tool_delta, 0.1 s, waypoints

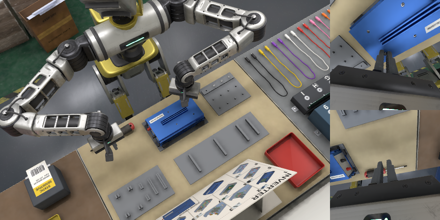R -263 1035 389, 0 100 0, -85 0 -53, 11. L 6 1084 603, -1 100 1, -97 -1 26, 8. Base. Camera 1155, -6 89 46, 100 7 0

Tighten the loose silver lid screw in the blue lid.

R500499500500500500500 L501498500501500501492 B500500500
